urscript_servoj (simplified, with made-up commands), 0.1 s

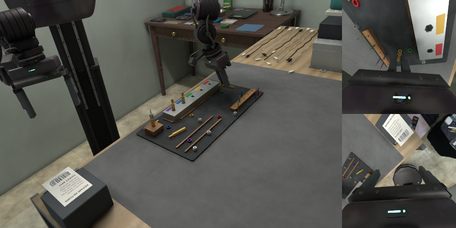R joints 10 -4 -24 113 2 -114 32, 460 -53 221, 16 7 -99, -16 -98 -10, 110. L joints 53 95 -100 109 -37 -28 -167, 301 519 60, 16 27 -95, -98 -8 -19, 10. Torso joints 835. Base. Camera 1133 91 539, -82 20 -54, 31 94 -13
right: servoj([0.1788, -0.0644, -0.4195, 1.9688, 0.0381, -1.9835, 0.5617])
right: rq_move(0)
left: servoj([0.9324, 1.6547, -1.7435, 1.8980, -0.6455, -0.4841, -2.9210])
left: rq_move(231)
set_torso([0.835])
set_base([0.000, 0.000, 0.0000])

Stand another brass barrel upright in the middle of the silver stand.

left: servoj([0.9295, 1.7301, -1.7431, 1.9393, -0.5766, -0.3373, -2.9039])
left: rq_move(254)
set_base([0.000, 0.000, -0.0003])
